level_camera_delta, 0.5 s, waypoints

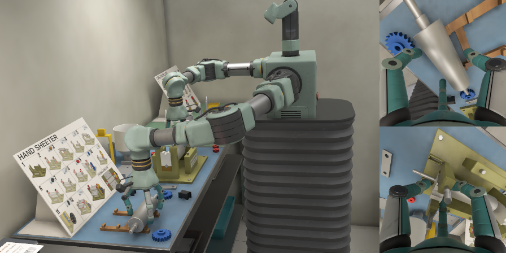R -81 561 1744, 3 100 1, -32 2 -95, 41, tips 0 -36 147, 21 12 147, -21 13 146. L -179 627 1229, 0 100 0, -97 0 22, 91, tips 0 54 147, 47 -27 147, -46 -27 147. Base. Camera 669, -2 28 96, 100 7 0

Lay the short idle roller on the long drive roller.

R500500500500500500499t500500500i500500500m500500500 L500507500500500500492t500490500i492504500m508504500 B500500500
